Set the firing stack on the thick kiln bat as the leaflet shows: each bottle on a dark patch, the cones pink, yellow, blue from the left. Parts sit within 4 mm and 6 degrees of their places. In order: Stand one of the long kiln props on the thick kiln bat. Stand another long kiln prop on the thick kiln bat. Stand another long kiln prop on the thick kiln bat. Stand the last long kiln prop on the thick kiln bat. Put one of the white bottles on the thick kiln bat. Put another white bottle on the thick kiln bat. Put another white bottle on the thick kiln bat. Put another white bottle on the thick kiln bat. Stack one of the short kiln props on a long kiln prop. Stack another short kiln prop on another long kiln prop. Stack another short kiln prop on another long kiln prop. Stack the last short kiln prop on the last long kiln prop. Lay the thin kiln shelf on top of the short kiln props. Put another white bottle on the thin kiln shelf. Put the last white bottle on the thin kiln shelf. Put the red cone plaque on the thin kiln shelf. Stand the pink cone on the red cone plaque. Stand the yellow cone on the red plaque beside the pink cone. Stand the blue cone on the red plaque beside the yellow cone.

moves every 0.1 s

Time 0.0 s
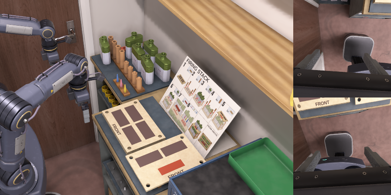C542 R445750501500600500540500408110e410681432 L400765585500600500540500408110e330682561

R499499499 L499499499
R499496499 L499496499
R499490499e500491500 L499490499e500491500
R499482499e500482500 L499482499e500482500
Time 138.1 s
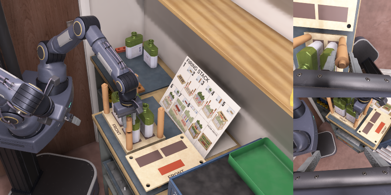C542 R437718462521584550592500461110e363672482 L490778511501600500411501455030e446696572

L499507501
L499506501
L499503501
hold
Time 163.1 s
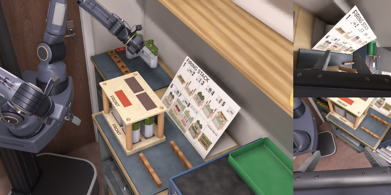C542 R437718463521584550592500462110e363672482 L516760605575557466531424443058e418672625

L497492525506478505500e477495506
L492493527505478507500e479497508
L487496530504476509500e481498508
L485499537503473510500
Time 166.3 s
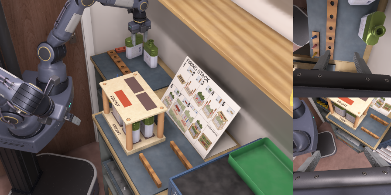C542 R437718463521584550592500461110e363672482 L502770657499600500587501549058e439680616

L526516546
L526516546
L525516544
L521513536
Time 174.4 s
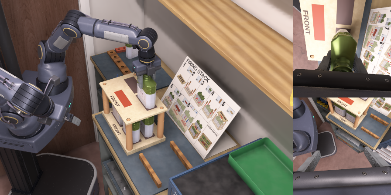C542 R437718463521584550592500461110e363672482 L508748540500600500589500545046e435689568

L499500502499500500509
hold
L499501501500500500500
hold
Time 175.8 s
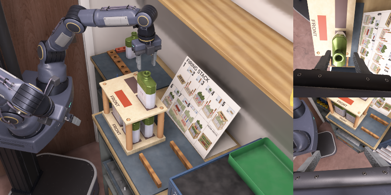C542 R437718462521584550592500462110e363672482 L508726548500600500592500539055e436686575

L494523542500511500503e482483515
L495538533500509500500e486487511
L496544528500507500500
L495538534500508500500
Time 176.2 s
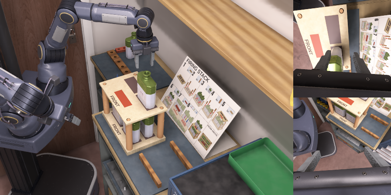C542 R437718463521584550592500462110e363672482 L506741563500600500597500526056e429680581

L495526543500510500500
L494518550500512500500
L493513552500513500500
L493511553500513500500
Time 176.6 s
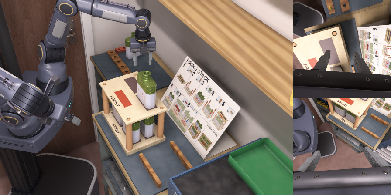C542 R437718463521584550592500462110e363672482 L504750583500600499600500509058e427676591

L494511553501513500500
L494511552501513500500
L493511554500513500500
L493510553500513499500
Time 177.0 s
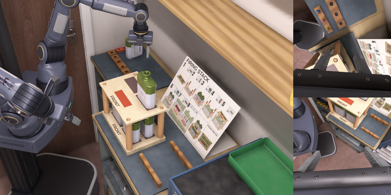C542 R437718463521584550592500462110e363672482 L501755605500600500599500489058e427673603

L493510553500513499500
L493510552500513500500
L494510552501513500500
L494511552501513500500
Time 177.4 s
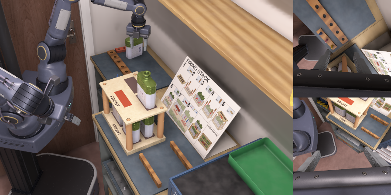C542 R437718463521584550592500461110e363672482 L499760628500600500595500470058e427674614

L493511551500513500500
L493511553500513500500
L493510554500513500500
L494510552501513500500
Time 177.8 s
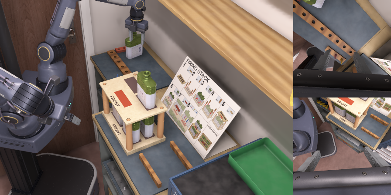C542 R437718463521584550592500461110e363672482 L497764648500600499589500454058e430676622

L494511552501514500500
L494511551500513499500
L493511553500513499500
L493510553501513500500
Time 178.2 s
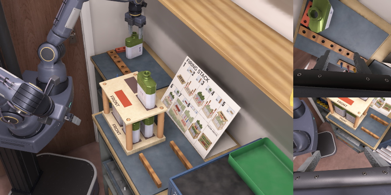C542 R437718463521584550592500461110e363672482 L495769670500600499578500437058e436681630

L493510553501514500500
L494511551500513500500
L494513547500512499500
L495516537500509499500
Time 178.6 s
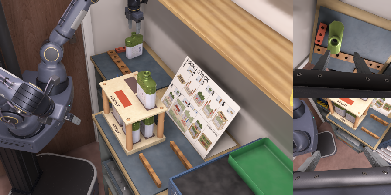C542 R437718463521584550592500461110e363672482 L492775695500600499562500422058e442690641

L496516522501506500500e510515511
L498510509501503500500e507508503
L499502502
hold
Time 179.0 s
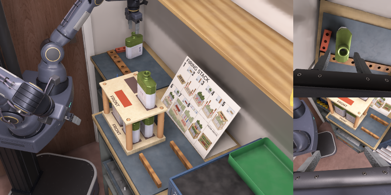C542 R437718463521584550592500461110e363672482 L491780701500600499558500418058e445694644

hold
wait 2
L499499499
L499499498
L499499498
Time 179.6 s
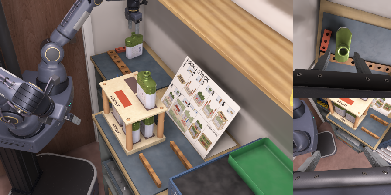C542 R437718463521584550592500462110e363672482 L491780701500600500558500419058e445694644

hold
hold
L500510500
L501522500500501499500
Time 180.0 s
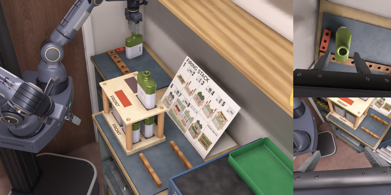C542 R437718463521584550592500462110e363672482 L491780701500600500558500419058e445694644

L501531500
L500533500
L500531500
L499524500
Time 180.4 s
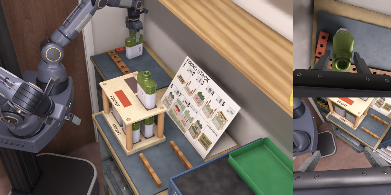C542 R437718463521584550592500461110e363672482 L492795701500600500557500418058e449700646

L499516499
L499508499
hold
L499500500
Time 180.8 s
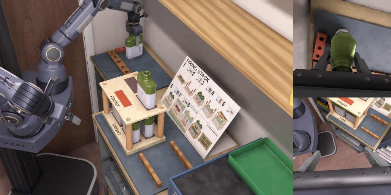C542 R437718463521584550592500461110e363672482 L492800701500600500557500418058e450702647

L499499500500500500494
hold
hold
hold
hold
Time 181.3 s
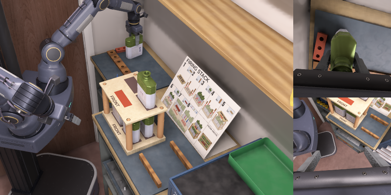C542 R437718463521584550592500461110e363672482 L492800701500600500557500418052e450702647

L499499500500500500494
hold
L499499500500500500494
hold
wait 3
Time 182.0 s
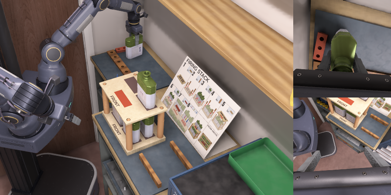C542 R437718463521584550592500462110e363672482 L492800701500600500557500418046e450702647

L499488499
L498476498500499500500
L495464490500497500500
L491459479500494500500
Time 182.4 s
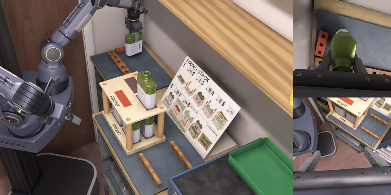C542 R437718463521584550592500461110e363672482 L491792699500600500559500419046e447697645

L487463467500490500500
L484471458500488500500
L484476454500487500500
L485476454500486500500e470472476
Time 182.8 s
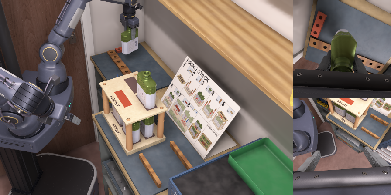C542 R437718463521584550592500461110e363672482 L485779683500600500572500430046e436683635

L486476452500485500500
L487476452499485500500
L489476453499485500500
L491476453499486500500
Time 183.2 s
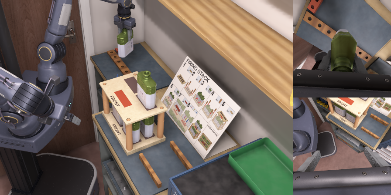C542 R437718463521584550592500462110e363672482 L480769662500600500586500448046e420673628

L493476452499486500500
L495476452500485500500
L497475451500485500500
L498475452499485500500
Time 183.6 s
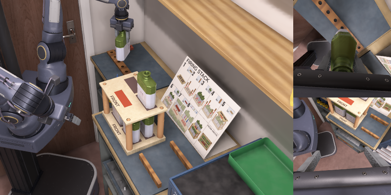C542 R437718463521584550592500462110e363672482 L478760644500600501594500465046e406671631

L500475452499485500500
L501476451500485500500
L503476453500486500500
L505475453499486500500
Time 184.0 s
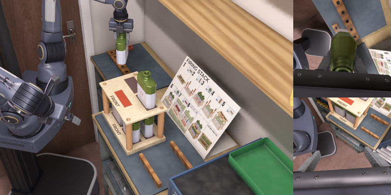C542 R437718463521584550592500461110e363672482 L479749621500600501599500490046e404670632

L506475452499485500500
L507476453500485500500
L509478454500486499500e511497471
L512480452500485499500
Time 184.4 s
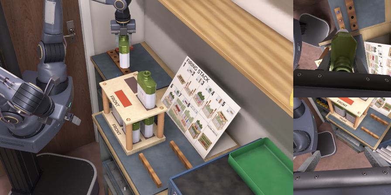C542 R437718463521584550592500461110e363672482 L483739600500600500599500512046e408669622

L513487452500485500500
L515494451499485500500
L517498452499485499500
L518501455500486499500
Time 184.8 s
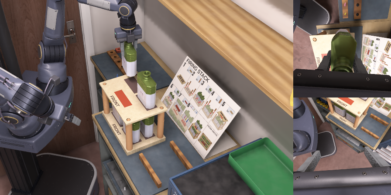C542 R437718463521584550592500461110e363672482 L490736579500600500594500534046e416670605

L514508465500489500500
L510513478500492500500
L504509491
hold
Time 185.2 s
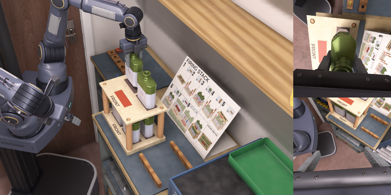C542 R437718462521584550592500461110e363672482 L494740568500600501589500546046e421672595

hold
hold
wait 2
L499498502
L499498503
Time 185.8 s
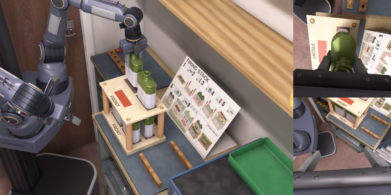C542 R437718463521584550592500461110e363672482 L494740568500600501589500545046e421672595

hold
hold
hold
L499509502499500500500
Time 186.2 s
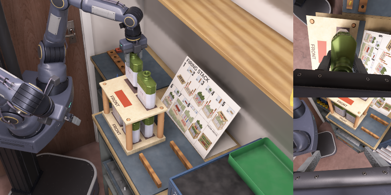C542 R437718463521584550592500461110e363672482 L494741568500600500589500545046e421672595

L498519503
L498517503499500500500
L499509501
L499503501
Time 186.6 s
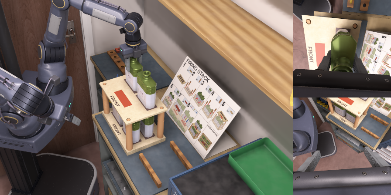C542 R437718463521584550592500461110e363672482 L494747569500600499589500545046e422673595

L499501501500500500510
L499502501500500500509
hold
hold
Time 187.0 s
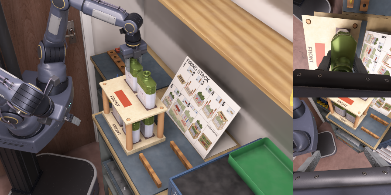C542 R437718462521584550592500461110e363672482 L494748568500600500589500545052e422673595

hold
hold
hold
hold
L499484501
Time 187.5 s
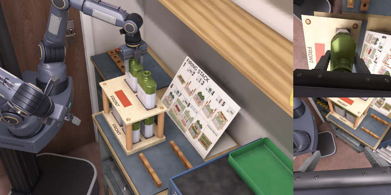C542 R437718463521584550592500462110e363672482 L494748569500600500589500545055e422673595

L499468502
L498455503
L497452506500502500500
L495465520500507500500
